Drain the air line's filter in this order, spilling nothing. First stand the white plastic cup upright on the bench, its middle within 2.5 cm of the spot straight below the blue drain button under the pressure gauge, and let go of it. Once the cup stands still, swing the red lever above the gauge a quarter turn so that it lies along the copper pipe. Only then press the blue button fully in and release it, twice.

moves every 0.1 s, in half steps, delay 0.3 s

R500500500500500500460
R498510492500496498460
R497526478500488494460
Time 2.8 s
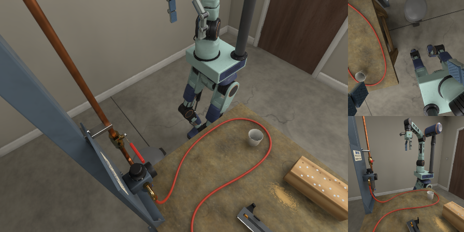C553 R502592414500600499440501580138e530548493

R496546462501480490464
R495562448501474486500
R499574444501470486500
R503580444499468486500
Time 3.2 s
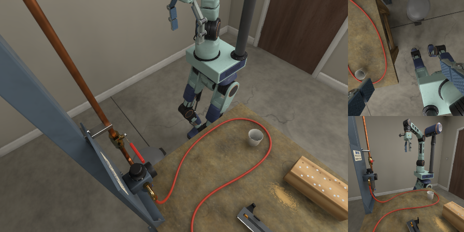C553 R501598409504600500433503574106e529548489

R509582448497468490500
R513588451494468496500
R521594453494466500500
R528596460494468502500
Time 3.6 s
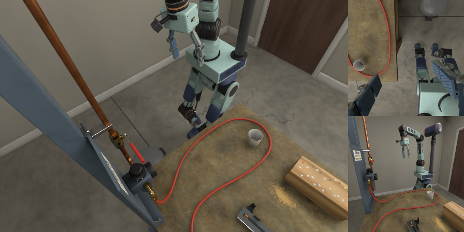C553 R502618395514599502416511554096e524549477

R534596464492468502500
R538596466490466501500
R544592469488466503500
R550592473488466503500
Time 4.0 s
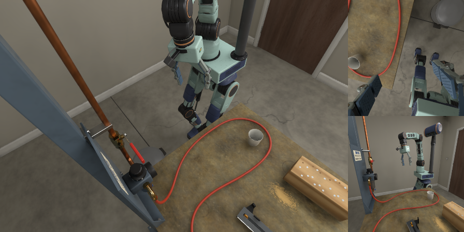C553 R507637387514599502407512534096e522551469

R551584477488466503500
R551578479486468501500
R551570481484470499500
R551564483482468497500
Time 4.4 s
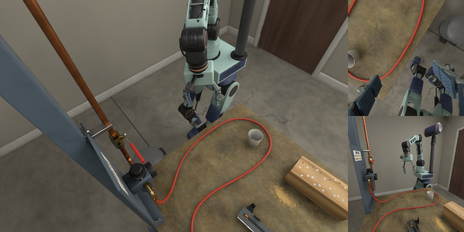C553 R519659381512599497401512504096e522553463

R553560487482468497500
R555554489482470497500
R553544491480472495500
R551538493479472491500
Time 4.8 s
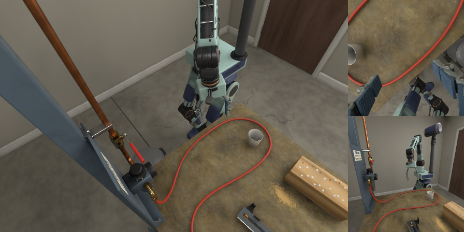C553 R529672377514598489403512481096e522555458

R550532495477474489500
R552526495477474489500
R552520499477474489500
R552514501477476489500
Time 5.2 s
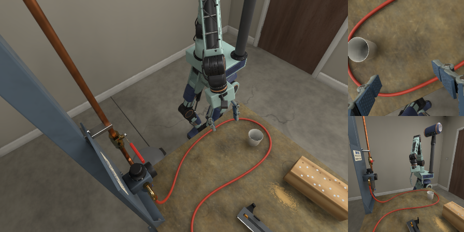C553 R542682375525594476411512457096e519556456

R548510503475478488500
R542506504475478488500
R538504504473478486500
R538502504473478484500
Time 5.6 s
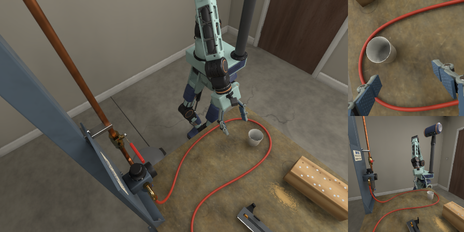C553 R553685376536587465421509439096e511558455

R536498504473480486500
R536496504475482486500
R524496501483488489500
R510498501492494496500
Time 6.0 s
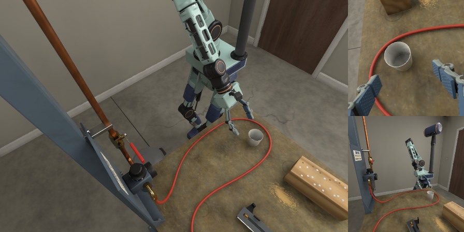C553 R560686377548576457431503428096e487568453

hold
hold
R500504498
R506512492
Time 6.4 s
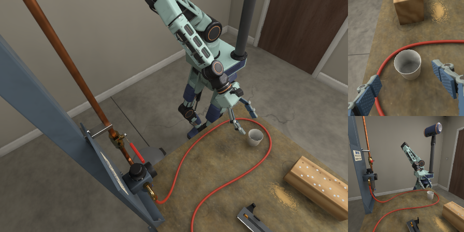C553 R563685377554571454435499424096e477576452

R515522485
R522532475
R528538474500500500484
R528538474
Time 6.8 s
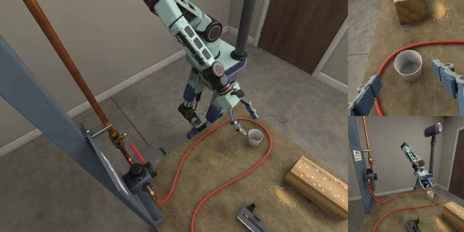C553 R565688375554571454435500424096e477578448

R523534477e500540458
R517526483e500532468
R513518489e503520478
R508508494e503510488
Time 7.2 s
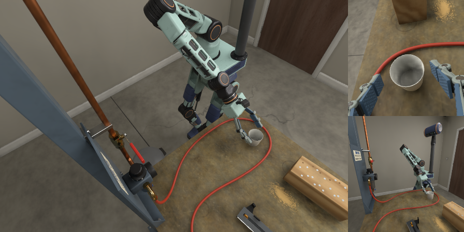C553 R571697369554571454436500423080e478587437

Re500502498
hold
R498500500500500500473
R500500500
